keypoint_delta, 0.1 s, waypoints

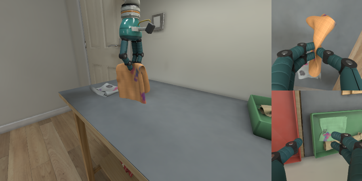R 613 30 34, -20 96 18, -74 -27 62, 59, tips 0 -39 146, 12 38 147, -12 38 147. L -15 57 412, 1 100 1, -59 2 -80, 0, tips 0 8 142, 12 -9 145, -12 -9 145. Base. Head 46 20. Camera 208, 0 34 94, 100 0 0

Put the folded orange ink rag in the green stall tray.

R500500500503501498497499503t500500500i500500500m500500500 L515489502496500494500500502t500486493i500512495m500512495 B500500500 E498500
